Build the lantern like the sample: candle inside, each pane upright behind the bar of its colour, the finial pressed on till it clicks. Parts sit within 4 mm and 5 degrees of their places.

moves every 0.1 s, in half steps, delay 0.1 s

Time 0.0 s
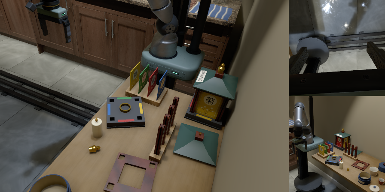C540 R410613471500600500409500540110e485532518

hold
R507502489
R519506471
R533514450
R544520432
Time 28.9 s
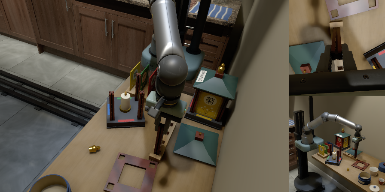C540 R520633369501600500408500539018e515557458

R497440505
R491430511
R474430531
R459438552
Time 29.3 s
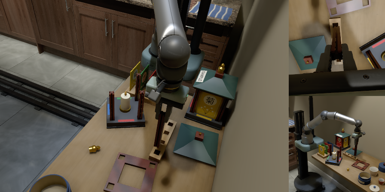C540 R519620371501600500408501539018e515553460

R449446566
R446454571
R443462574500492500500
R442466576500484500500
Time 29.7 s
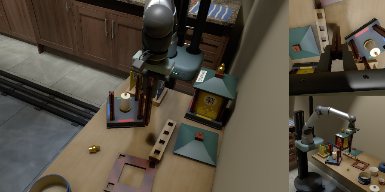C540 R509609384501600500408501539018e511541474

R442470576502480499500
R442476576502476499500
R440482577501476502500
R440486579500476500500
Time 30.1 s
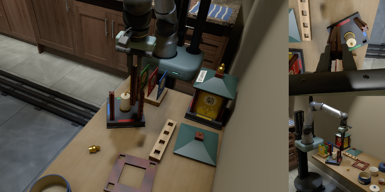C540 R494602403501600500403501522018e509531490

R440492579500476500500
R438500579500476500500
R442514578502476499500
R445530573502476501500
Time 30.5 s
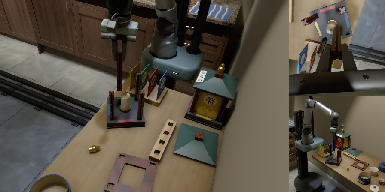C540 R480601421501600500400501504018e509525504

R458554555501476502500
R475574535500478500500e480502508
R488582516500488500500
R495578504500496500500
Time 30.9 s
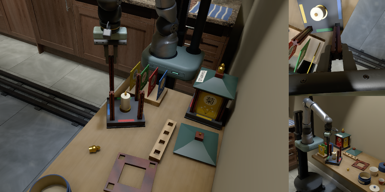C540 R472615432501600500401501487018e508524509

R502558499
R500538500
R500518500
hold
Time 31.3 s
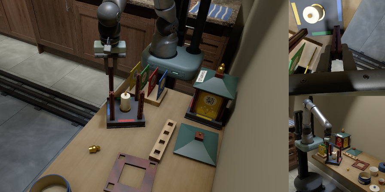C540 R472626432500600500401501486018e504526506

hold
hold
R500506500
R501516502
R501522502
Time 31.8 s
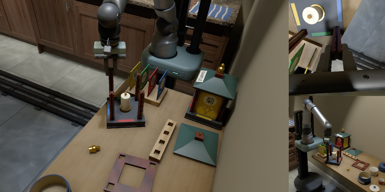C540 R472627432500600500401500486018e503527505

R500522500
R500522500
R500522500
hold
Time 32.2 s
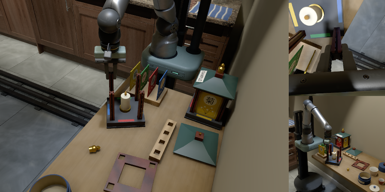C540 R472632432500600500401501486018e502528504

R500504500
hold
hold
R500500500500500500515
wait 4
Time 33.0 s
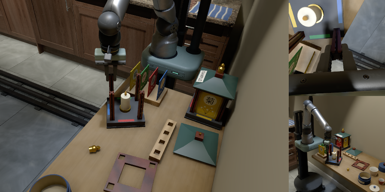C540 R472634432500600500401500486018e501528503

hold
hold
hold
R500490500500502500500
R500470500500504500500
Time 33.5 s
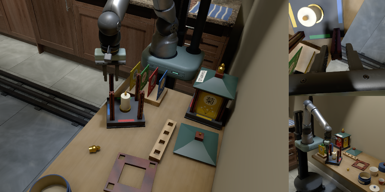C540 R472634432500600500401500486033e501528503

R501450504500510500500
R505434509500518500500
R514438527500524500500
R531460555500526500500
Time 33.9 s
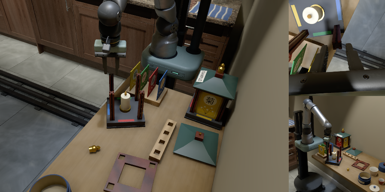C540 R473626432500600500400500492033e506525507

R544484577500528500496
R552504582500528500500
R558522581502528499497
R559532578502528499500
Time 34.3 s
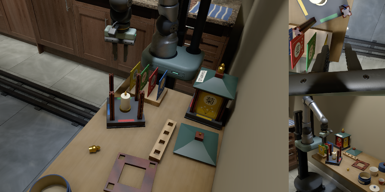C540 R482619448500600499401500516029e521519519

R555536571500528500497
R553542563500526500500
R542542548502518499500
R525534528
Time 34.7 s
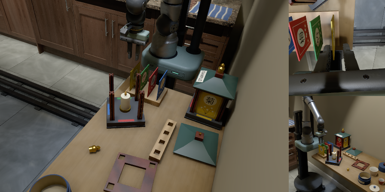C540 R494627464500600499407500537023e534518528

R512522511
R503510503500500500500
R500502500
hold
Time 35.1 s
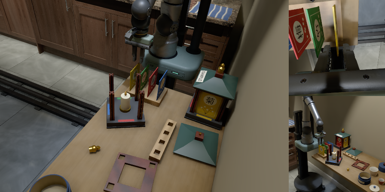C540 R498632468500600500408500540023e535518529

hold
R500520500
R500540500
R500544500
R501536502500500500478
